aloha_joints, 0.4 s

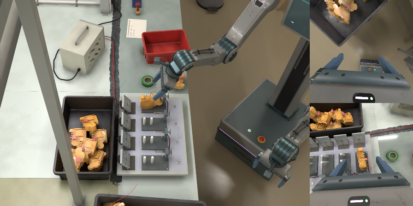R joints 45 3 76 -17 -97 38, 772 -337 922, 37 -34 -87, -71 -71 -2, 90. L joints 47 0 67 0 -113 0, 724 240 856, 0 0 -100, 0 -100 0, 110. Torso joints 711. Camera 1577 324 2240, -46 -37 -81, -69 72 6
[0.813, 0.000, 1.164, -0.002, -1.975, -0.001, 1.00, 0.785, 0.052, 1.334, -0.300, -1.701, 0.660, 0.82, 0.711]

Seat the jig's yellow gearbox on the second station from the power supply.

[0.817, 0.000, 1.169, -0.001, -1.984, -0.001, 1.00, 0.789, 0.052, 1.340, -0.300, -1.710, 0.657, 0.82, 0.698]
